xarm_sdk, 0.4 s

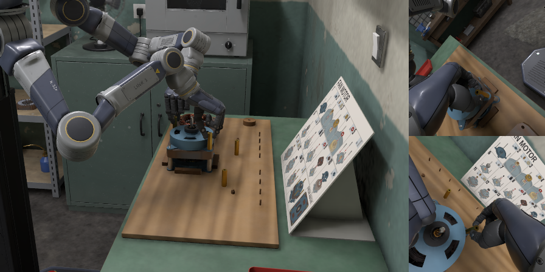R 548 -52 128, 0 0 -100, 97 23 0, 0, tips 15 37 123, 17 59 125, 7 44 66, -10 40 58, -21 39 52. L 436 55 127, 0 0 -100, 29 96 0, 0, tips 14 -36 124, 17 -58 125, 7 -43 66, -9 -40 58, -21 -40 53. Base. Camera 658 -1272 643, -9 92 -39, 99 11 2
right.set_servo_cartesian([548.3, -52.2, 127.8, 180.0, 0.2, 103.1])
right.set_gripper_position(0)
right.move_thumb(15.2, 36.8, 123.4)
right.move_index(16.7, 58.5, 124.6)
right.move_middle(6.6, 43.9, 65.5)
right.move_ring(-9.6, 39.9, 57.8)
right.move_little(-21.0, 39.5, 52.4)
left.set_servo_cartesian([435.8, 54.7, 127.5, 179.9, -0.1, 163.3])
left.set_gripper_position(0)
left.move_thumb(14.5, -36.0, 124.0)
left.move_index(16.8, -57.8, 124.6)
left.move_middle(6.8, -43.4, 65.8)
left.move_ring(-9.4, -40.2, 58.2)
left.move_little(-21.3, -40.3, 53.1)
base.move(0.0, 0.0, 0.0)

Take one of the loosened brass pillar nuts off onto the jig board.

right.set_servo_cartesian([547.8, -52.3, 127.7, 180.4, -0.1, 132.7])
right.move_thumb(17.1, 50.8, 118.4)
right.move_index(18.6, 44.6, 119.2)
right.move_middle(6.6, 44.9, 62.4)
right.move_ring(-10.4, 40.8, 57.0)
right.move_little(-20.9, 40.2, 51.5)
left.set_servo_cartesian([434.5, 53.8, 127.6, 179.9, -0.2, 192.9])
left.set_gripper_position(5)
left.move_thumb(17.4, -52.1, 118.0)
left.move_index(18.7, -44.4, 119.4)
left.move_middle(6.8, -44.4, 62.7)
left.move_ring(-10.4, -41.7, 56.7)
left.move_little(-21.1, -40.8, 52.2)
